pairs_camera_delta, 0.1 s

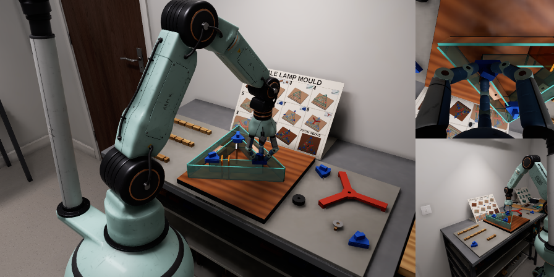R 184 56 1143, 6 85 52, -79 -28 54, 25, tips 0 -20 146, 18 10 147, -18 10 146. Base. Camera 756, -5 -85 -52

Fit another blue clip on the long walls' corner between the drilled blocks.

position x=+0 y=-5 z=-3 grip=+1 thumb thumb_x=+0 thumb_y=+0 thumb_z=+0 index index_x=+1 index_y=+0 index_z=+0 middle middle_x=+0 middle_y=+0 middle_z=+0 | base forward=+0 left=+0 turn_left=+0.0
